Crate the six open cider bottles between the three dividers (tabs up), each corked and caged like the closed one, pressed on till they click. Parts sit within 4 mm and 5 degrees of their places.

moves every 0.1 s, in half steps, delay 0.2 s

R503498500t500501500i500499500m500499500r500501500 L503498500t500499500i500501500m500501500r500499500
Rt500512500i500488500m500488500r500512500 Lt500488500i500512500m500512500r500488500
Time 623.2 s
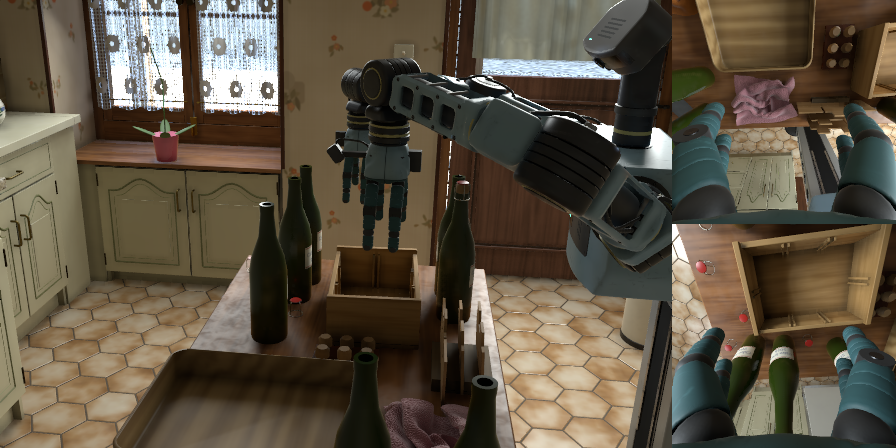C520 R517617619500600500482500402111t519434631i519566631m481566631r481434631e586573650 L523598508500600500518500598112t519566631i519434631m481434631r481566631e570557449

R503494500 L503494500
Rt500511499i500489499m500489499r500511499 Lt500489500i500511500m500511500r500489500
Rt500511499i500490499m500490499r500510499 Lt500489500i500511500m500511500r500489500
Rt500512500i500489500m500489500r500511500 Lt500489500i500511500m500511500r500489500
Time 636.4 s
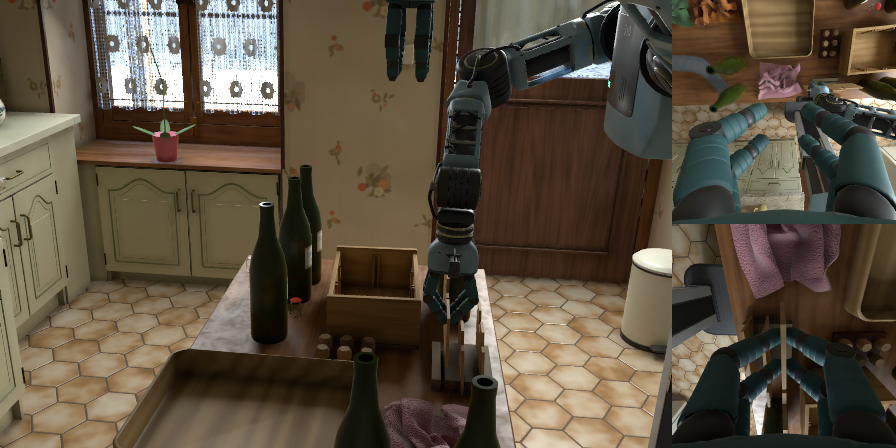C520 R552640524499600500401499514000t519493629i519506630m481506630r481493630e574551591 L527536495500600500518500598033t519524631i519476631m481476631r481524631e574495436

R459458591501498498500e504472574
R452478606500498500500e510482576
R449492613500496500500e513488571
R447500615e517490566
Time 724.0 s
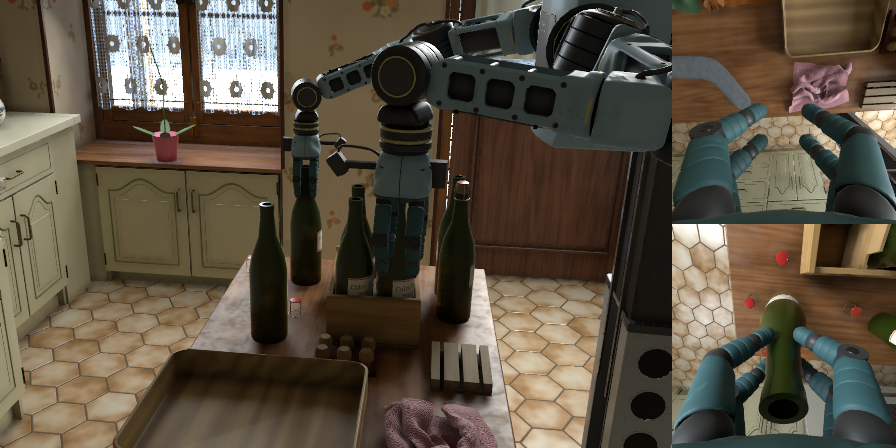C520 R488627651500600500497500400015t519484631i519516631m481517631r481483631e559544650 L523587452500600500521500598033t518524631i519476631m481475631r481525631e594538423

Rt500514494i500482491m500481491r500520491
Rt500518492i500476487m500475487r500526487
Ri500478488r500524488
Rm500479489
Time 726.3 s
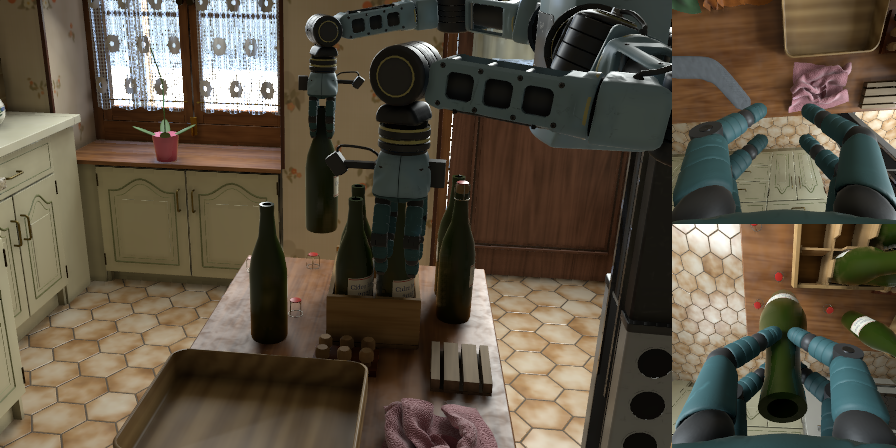C520 R498590646499600500496500400004t520491629i519511630m481510630r481488630e572525663 L523587453500600500521500598033t518524631i519476631m481475631r481525631e594538423

R611478454
R616490450500502497500e572500529
R616494445e567502523
R606496438498502499500e553504516
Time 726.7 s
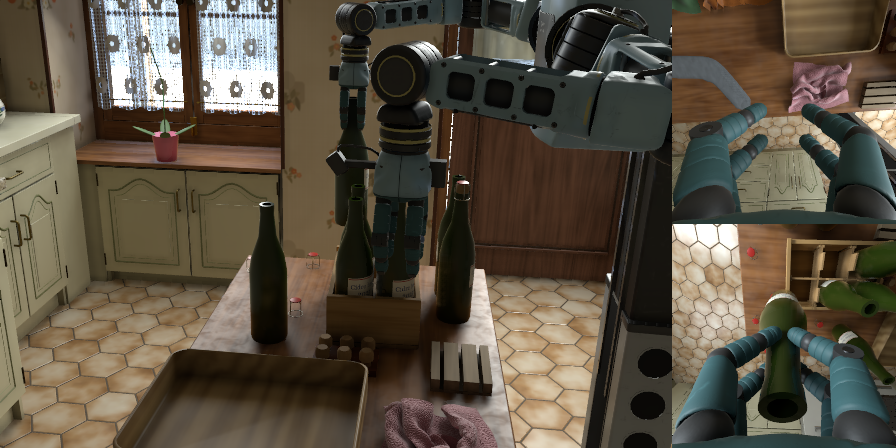C520 R516585639499600500495500400004t521491629i519511630m481510630r481488630e585524670 L523587453500600500521500598033t518524631i519476631m481475631r481525631e594538423

R592496430e531504508
R569494421498502499500
R548494416
R525494410500502497500
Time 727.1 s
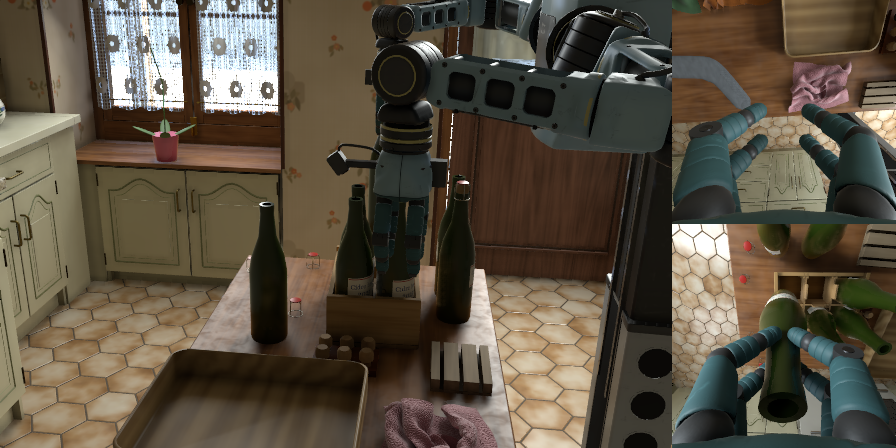C520 R535586627499600500493500400004t521491629i519511630m481510630r481488630e596525674 L523587453500600500521500598033t518524631i519476631m481475631r481525631e594538423

R509496405
R501500410
R498506420
R501514444
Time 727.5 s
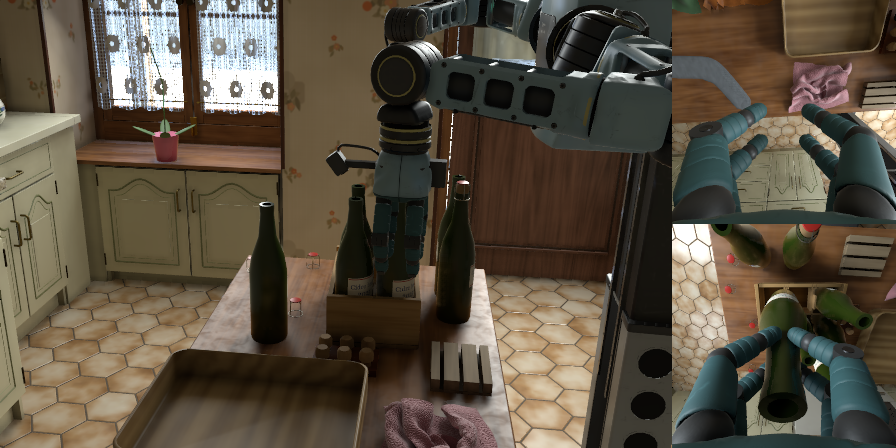C520 R538586613500600501492501400004t520491629i519511630m481510630r481488630e588523672 L523587453500600500521500598033t518524631i519476631m481475631r481525631e593538423

R501518464499502502500
R502512484
R503502495
R503494500
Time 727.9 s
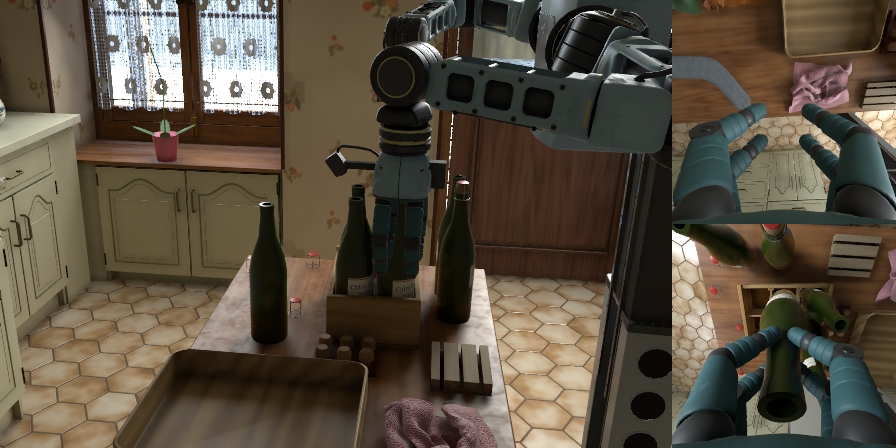C520 R537590603500600501492501400004t520491629i519511630m481510630r481488630e579523667 L523587452500600500521500598033t518524631i519476631m481475631r481525631e594538423

hold
hold
R501510498
R501532498500500503500e492508497
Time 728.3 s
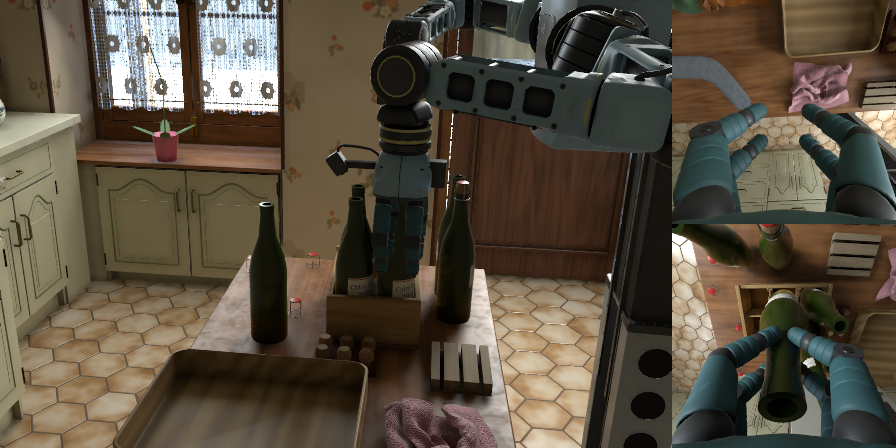C520 R537591603500600500491500400004t520491629i519511630m481510630r481488630e578524667 L523587452500600500521500598033t518524631i519476631m481475631r481525631e594538423

R501558498e490514497
R503572500
R504586501
R504592501
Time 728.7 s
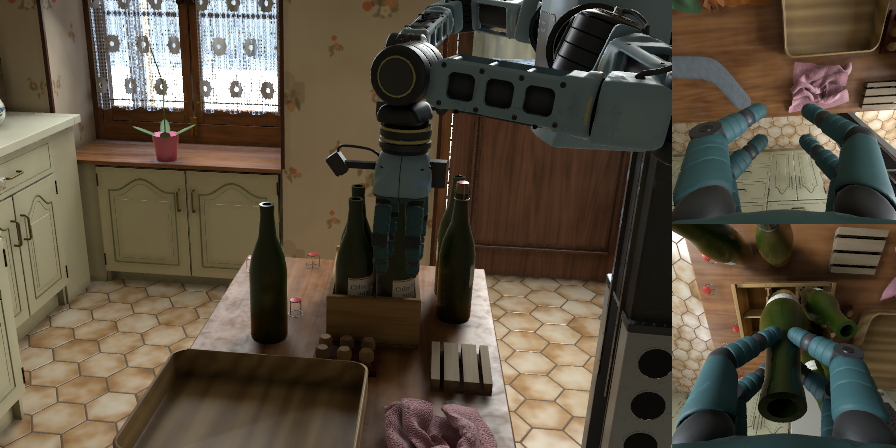C520 R537599602499600500491500400004t520491629i519511630m481510630r481488630e576525666 L523587452500600500521500598033t518524631i519476631m481475631r481525631e594538423

R504584501
R504570498499498502500
R504548498
R506532499
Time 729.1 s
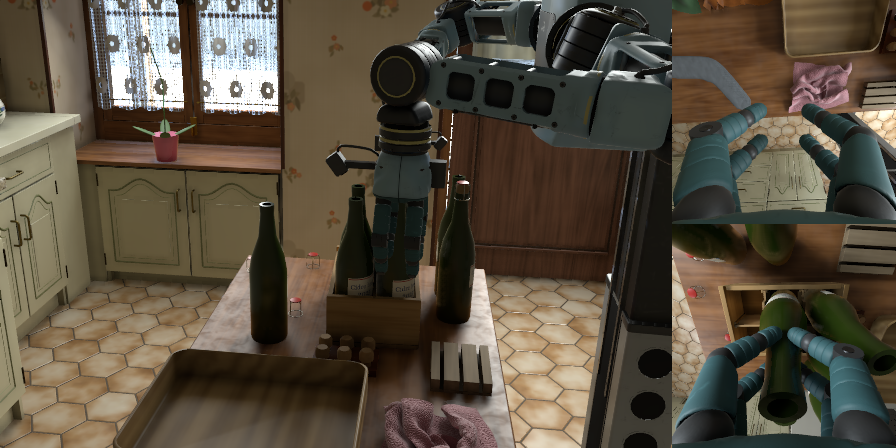C520 R537616603499600500492500400004t520491629i519511630m481510630r481488630e573532664 L523587452500600500521500598033t518524631i519476631m481475631r481525631e594537423

R504518501
R504512501
hold
Re495494497
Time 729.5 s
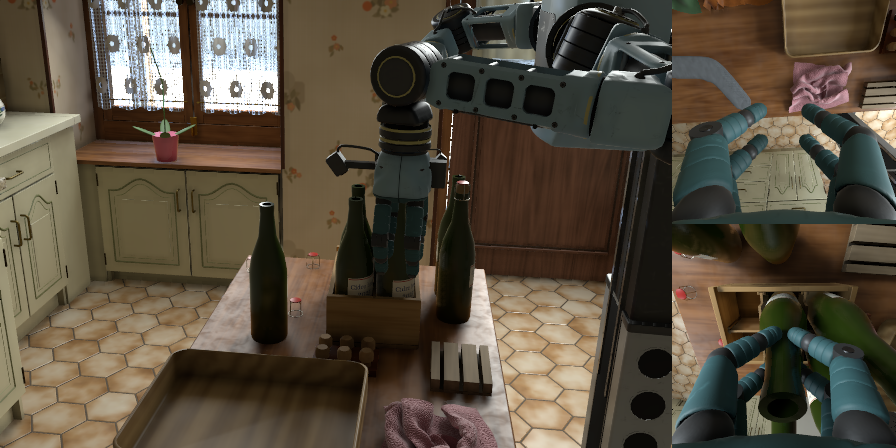C520 R537624602499600500492500400004t520491629i519511630m481510630r481488630e572537663 L523587452500600500521500598033t518524631i519476631m481475631r481525631e594537423

hold
hold
hold
R504500501t499517491m500472482r500529481
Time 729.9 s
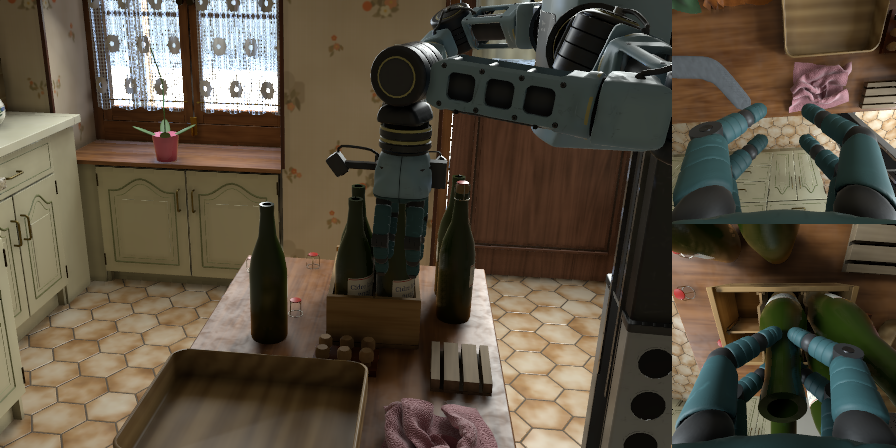C520 R537624602498600500492500400004t520491629i519511630m481510630r481488630e572536663 L523587452500600500521500598033t518524631i519476631m481475631r481525631e594537423

Rt499510495i500480489m500481489r500521488
R503500502t499496500i500498498m500499498r500503497
R503500502t499486502i500511501m500513501r500489501
Rt499485502i500514501m500515501r500487501
Rt499486502i500514501m500515502r500487501
Rt499495501i500508501
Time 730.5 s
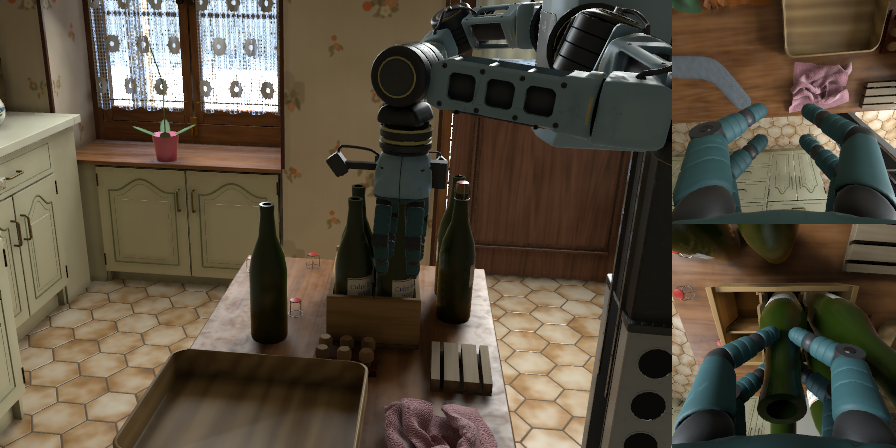C520 R537625602498600500492500400011t520486629i519514630m481513629r481486630e572536663 L523587452500600500521500598033t518524631i519476631m481475631r481525631e594537423

Ri500502500m500502500r500498500
Rt499501500i500499500m500499500r500501500
Rm500498500
Rt500501500
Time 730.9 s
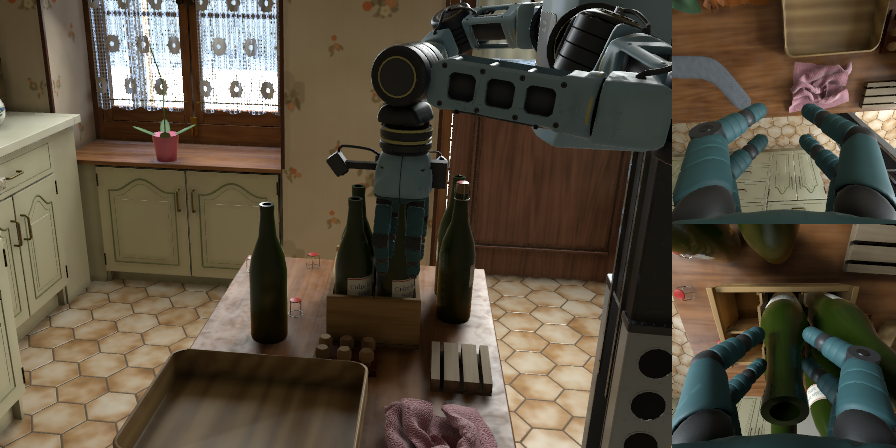C520 R537625602498600500492500400034t519475631i519525631m481526631r481475631e572536663 L523587452500600500521500598033t518524631i519476631m481475631r481525631e594537423

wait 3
R502478501
R502454501
R502426501
R503412502
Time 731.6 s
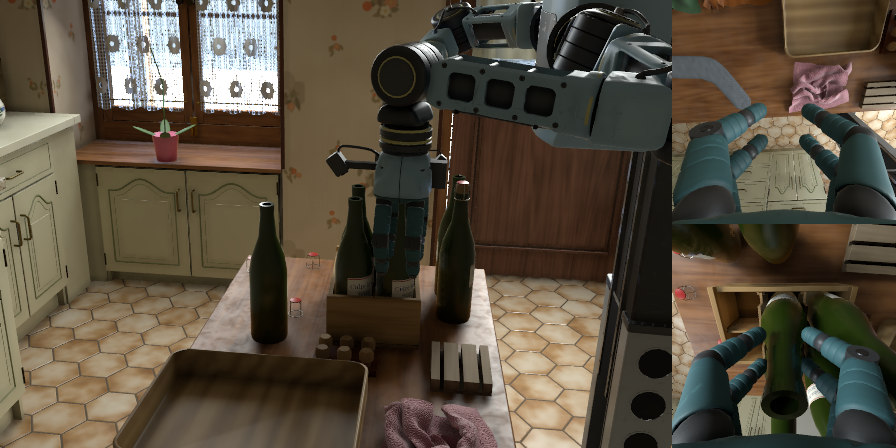C520 R537621602498600500492500400033t519475631i519525631m481525631r481475631e572535663 L523587452500600500521500598033t518524631i519476631m481475631r481525631e594537423

R505416506
R508426513
R514442535500500497500
R524454556e562480530
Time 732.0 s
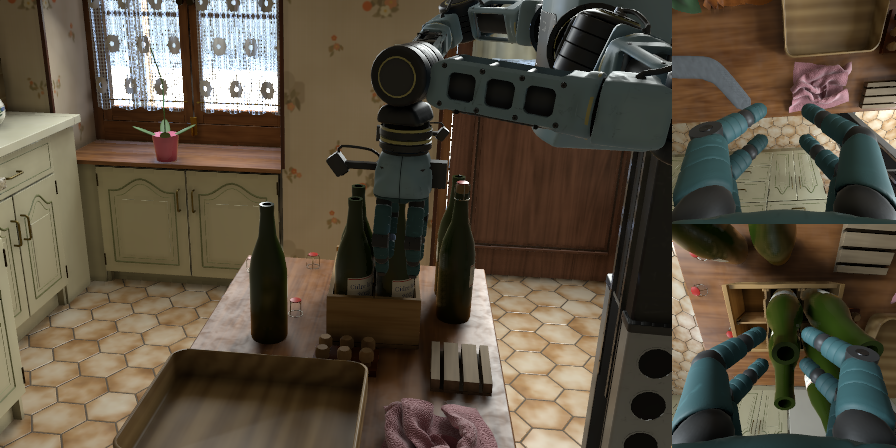C520 R537608603498600500492500400033t519475631i519525631m481525631r481475631e575531665 L523587452500600500521500598033t518524631i519476631m481475631r481525631e594537423

R530470571e576488532
R530484571
R525502555
R516516536501500498500
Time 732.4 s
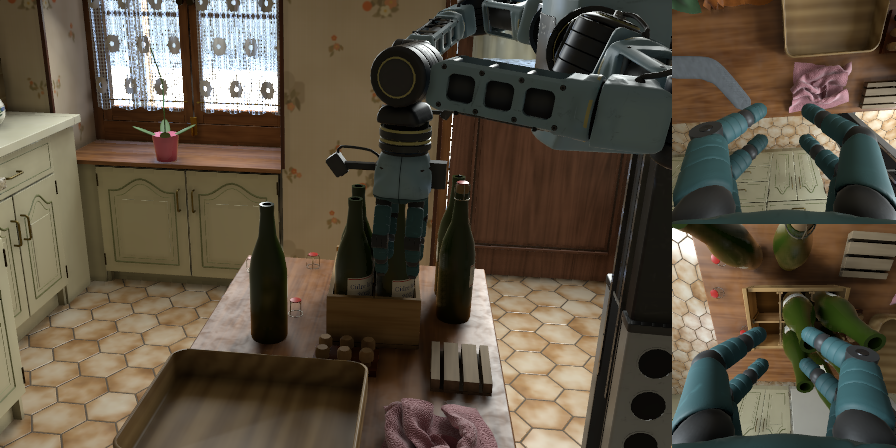C520 R541600612499600499492499400033t519475631i519525631m481525631r481475631e585527671 L523587452500600500521500598033t518524631i519476631m481475631r481525631e593538423

R509518519
hold
hold
hold
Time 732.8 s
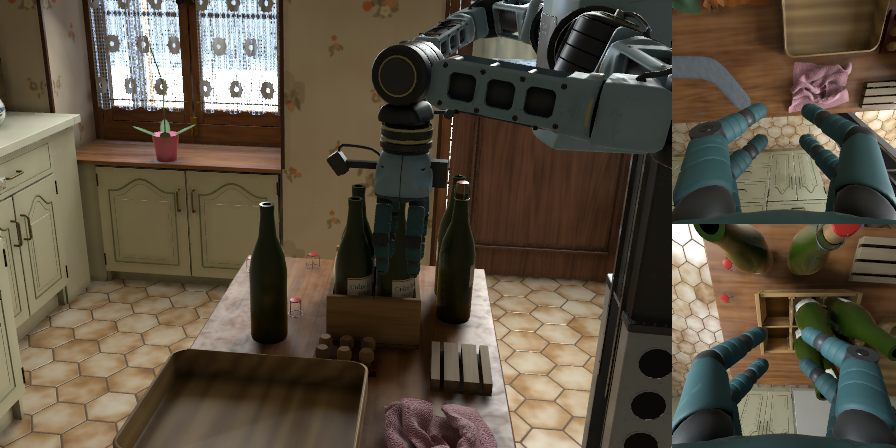C520 R543603619500600500492499400033t519475631i519525631m481525631r481475631e594529674 L523587452500600500521500598033t518524631i519476631m481475631r481525631e593538423

hold
B500500497
B501499489
B501497478
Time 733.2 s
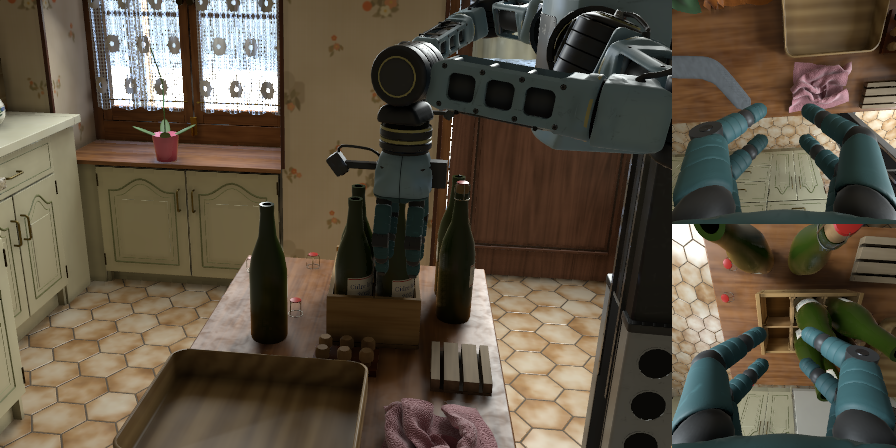C520 R544603619500600500492500400033t519475631i519525631m481525631r481475631e594529674 L523587452500600500521500598033t518524631i519476631m481475631r481525631e593538423

B502495466
B502494455
B502494445
B503493437
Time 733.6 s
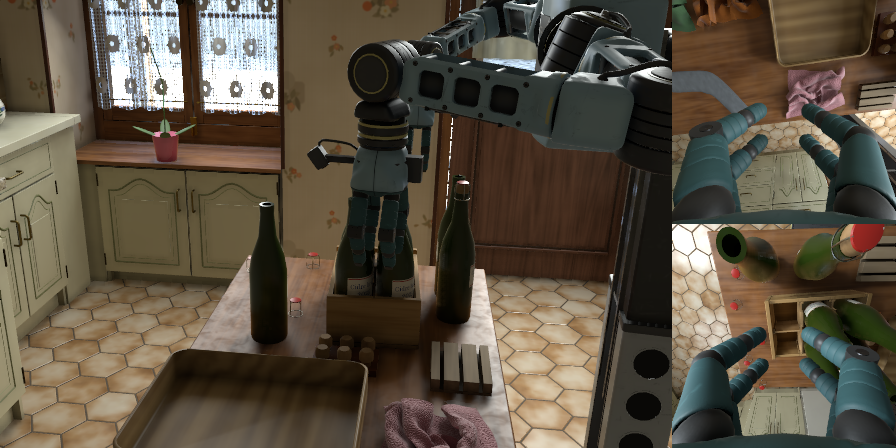C520 R549603626500600500484500401033t519475631i519525631m481525631r481475631e601529676 L515587461500600500529500596033t518524631i519476631m481475631r481525631e585538426

B503491431
B503491427
B503491425
B504491424
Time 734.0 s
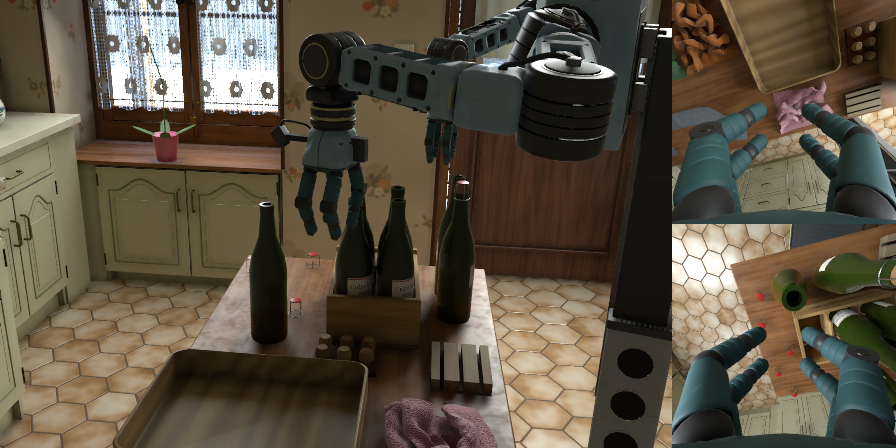C520 R566603641500600500465500406033t519475631i519525631m481525631r481475631e626529680 L500587487500600500547500588033t518524631i519476631m481475631r481525631e563538438

B504490425
B503491428
B503492433
B503493440
